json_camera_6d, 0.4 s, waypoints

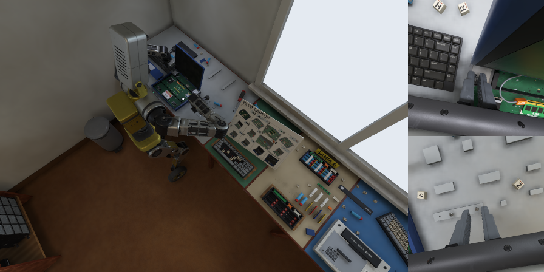R -26 -173 1399, 18 27 95, 66 68 -32, 20. L -255 -549 1585, 18 28 94, 66 68 -32, 8. Base. Camera 1268, -2 -41 -91
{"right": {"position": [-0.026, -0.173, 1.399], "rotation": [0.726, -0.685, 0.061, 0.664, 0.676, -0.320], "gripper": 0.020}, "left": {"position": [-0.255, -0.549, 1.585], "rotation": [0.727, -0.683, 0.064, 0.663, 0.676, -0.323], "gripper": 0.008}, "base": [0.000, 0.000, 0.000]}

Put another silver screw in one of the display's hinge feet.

{"right": {"position": [-0.026, -0.173, 1.399], "rotation": [0.726, -0.685, 0.061, 0.664, 0.676, -0.320], "gripper": 0.020}, "left": {"position": [-0.253, -0.544, 1.593], "rotation": [0.727, -0.684, 0.064, 0.663, 0.675, -0.323], "gripper": 0.005}, "base": [0.000, 0.000, 0.000]}
